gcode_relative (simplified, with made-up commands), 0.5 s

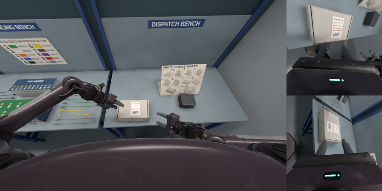R 309 -104 222, 56 63 -54, 71 -2 70, 50. L 403 151 215, 2 -53 -85, -2 -85 53, 50. Base. Camera 123 -2 790, 53 -2 -85, -3 -100 0

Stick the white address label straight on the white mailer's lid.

M2
